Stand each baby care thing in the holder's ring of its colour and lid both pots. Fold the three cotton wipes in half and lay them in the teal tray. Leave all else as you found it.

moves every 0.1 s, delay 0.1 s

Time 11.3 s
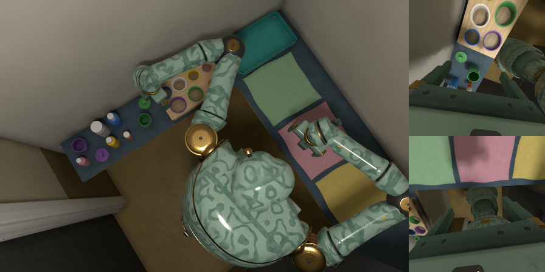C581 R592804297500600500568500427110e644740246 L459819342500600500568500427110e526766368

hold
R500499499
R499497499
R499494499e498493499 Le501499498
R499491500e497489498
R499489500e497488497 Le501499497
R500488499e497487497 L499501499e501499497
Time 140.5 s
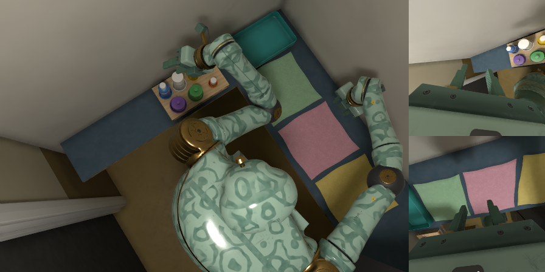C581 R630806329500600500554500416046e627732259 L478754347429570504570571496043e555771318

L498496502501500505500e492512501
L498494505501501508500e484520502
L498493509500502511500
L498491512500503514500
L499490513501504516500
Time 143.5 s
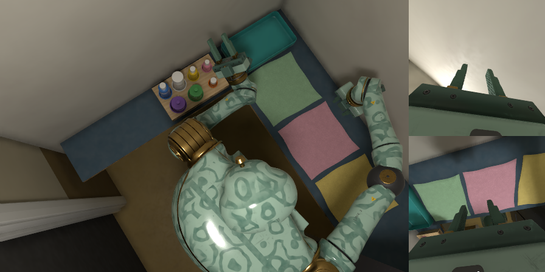C581 R630806329500600500554500416046e627732259 L515755373457442569417556495043e480808298

L519506498498507516500
L520506497498507516500
L520507497498507516500
L520507497498507516500
L520508497499507517500
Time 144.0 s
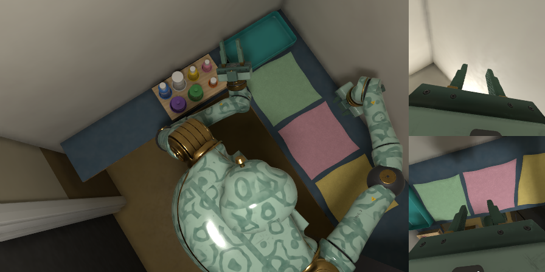C581 R630806329500600500554500416046e627732259 L526759372485436575404529505043e470805300

L519508497499506516500
L519509497499506517500
L520509496499506517500
L519509496499505516500
L519510497499505517500
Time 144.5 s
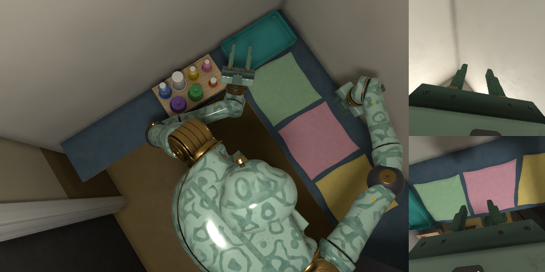C581 R630806329500600500554500416046e627732259 L537764370513437577401499515043e462801303

L519511498500505517500
L519511498500505517500
L519512498500505517500
L518512498500505517500
L518513498501505517500
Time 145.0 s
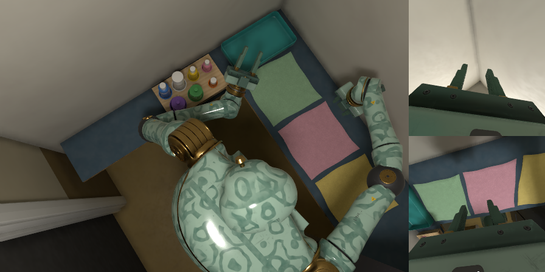C581 R630806329500600500554500416046e627732259 L547771370539446575408468524043e457797308

L518513498501505517500
L518513498501505516500
L516512498501505515500
L513511499501504513500
L509508499501503509500
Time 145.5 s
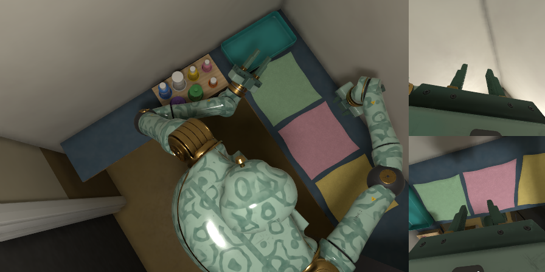C581 R630806329500600500554500416046e627732259 L556777369559458570424443530043e454793313

L506505499501503506500
L503502499
hold
hold
L502501499500500502500
L505503499500501504500
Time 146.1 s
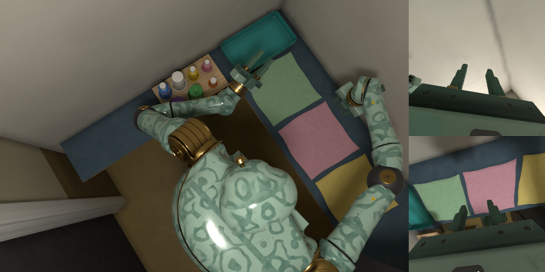C581 R630806329500600500554500416046e627732259 L558779369563461568428439532043e454792314

L509506499501503507500
L513510500502505511500
L516513499503506513500
L518515498503507515500
L519515497503508515500
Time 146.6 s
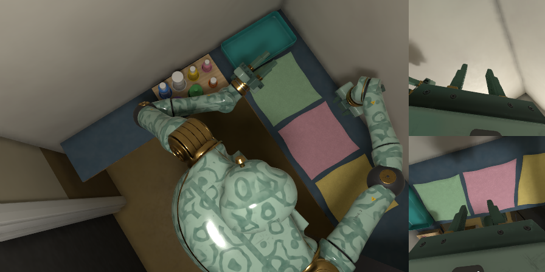C581 R630806329500600500554500416046e627732259 L565784369574472561443425534043e454790320

L519516495503509515500
L519517494504509515500
L519519493504510514500
L520520493504511514500
L520521492504511514500
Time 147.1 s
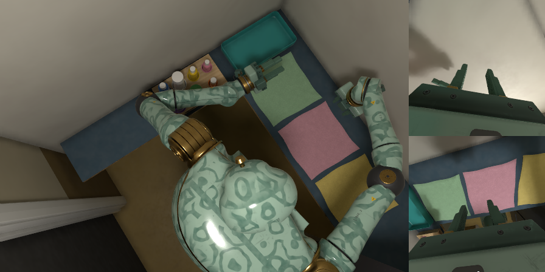C581 R630806329500600500554500416046e627732259 L575793366587488548468412536043e457788326

L520521491504511513500
L521523490505511513500
L522524490505511513500
L522525491505511513500
L521525492506512513500
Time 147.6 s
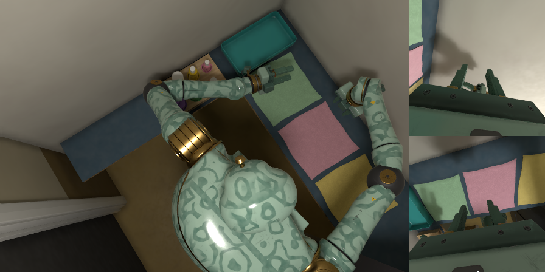C581 R630806329500600500554500416046e627732259 L588806361596509527501405530043e467783339

L520523492507512512500
L518521493507512512500
L516520494507511511500
L513517496508512511500
L511515497507512511500
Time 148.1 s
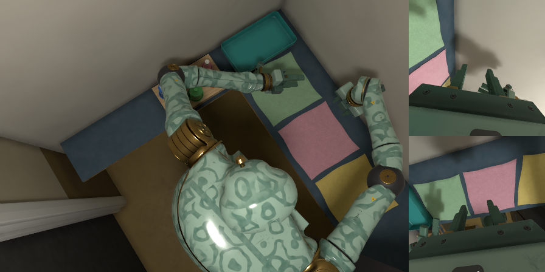C581 R630806329500600500554500416046e627732259 L599818357596527509526405514043e480775350

L509512498507512511500
L507510497507513510500
L504508497506513510500
L501508496506513511500
L498506497506513512500
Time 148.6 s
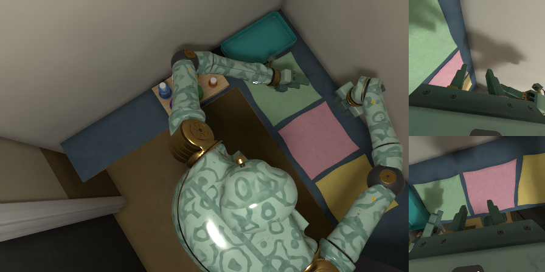C581 R630806329500600500554500416046e627732259 L603824355589545491545411494043e491763358

L496506497505512512500
L493505497505512512500
L491505497505512513500
L489505499505511513500e518472506
L487505498505511513500e519472505
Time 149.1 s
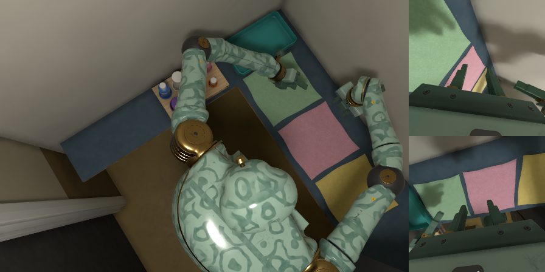C581 R630806329500600500554500416046e627732259 L600828354573565478560424473043e501749363

L486504498506510514500e516476503
L485504499507510514500
L484503499507510513500e512484500
L484503498507510513500e510487500
L483503497507509513500e509490500
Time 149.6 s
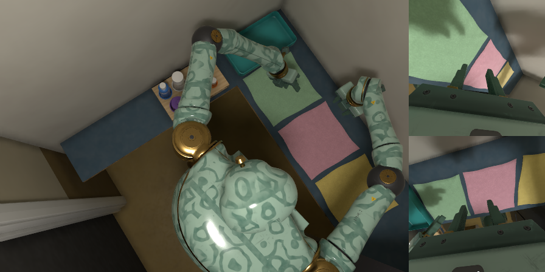C581 R630806329500600500554500416046e627732259 L592830354550583475569445453043e507739363

L483503497507509513500e508491499
L484502497508510513500e508494499
L484502497509510512500e508495499
L483501497509510512500e507496499
L484499498509511511500e505496499
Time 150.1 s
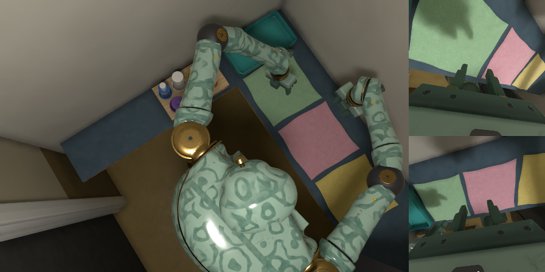C581 R630806329500600500554500416046e627732259 L583832352525595482569470434043e511736363

L484500498509511511500e504499499
L484500499509510511500e504500499
L486499501508509509500e504500499
L488498502507508508500e504498499
L492498501505506505500e504498499
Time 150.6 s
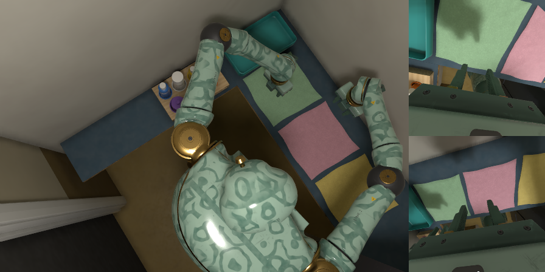C581 R630806329500600500554500416046e627732259 L574832352505600495558493419043e513735363

L495498501504504503500e500500500
L497499500
hold
L500500500500500501500
hold
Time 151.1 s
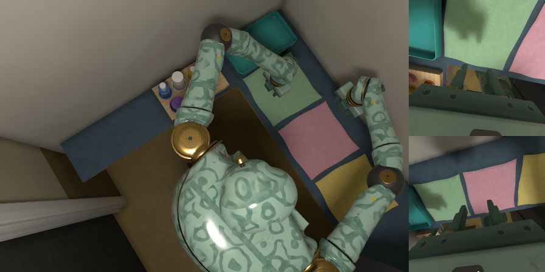C581 R630806329500600500554500416046e627732259 L572831353500600500554500416043e513735363

hold
R500500499 L499499499
L500499498 B500500501
R501500498500501500500 L501499498 B501500502
R502500496 L503500498500501500500 B501500503
